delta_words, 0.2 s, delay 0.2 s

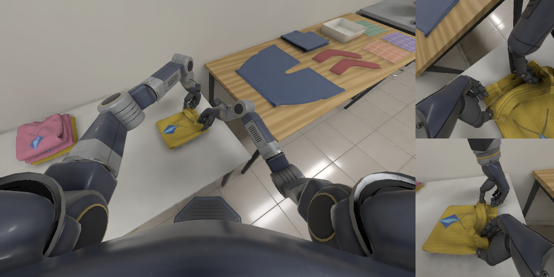R -31 566 395, -58 74 -34, -32 17 93, 30, tips 15 25 124, 21 70 126, 4 69 125, -13 68 122, -28 68 109. L -101 567 522, -43 86 -26, -70 -50 -51, 30, tips 15 -24 124, 21 -69 125, 4 -69 125, -13 -69 122, -28 -70 109. Base. Head 0 60. Camera 1413, 0 87 50, 100 0 0

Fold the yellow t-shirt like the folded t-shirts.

R right 11 up 3 away 7 tipaway 1 tipright 2 close 2t500500500i500499499m500500500r500499501l500502500 L right 11 up 1 away 7 tipaway 0 close 1t500499500i500501500m500500500r500500500l500499500 B500500500 E500499
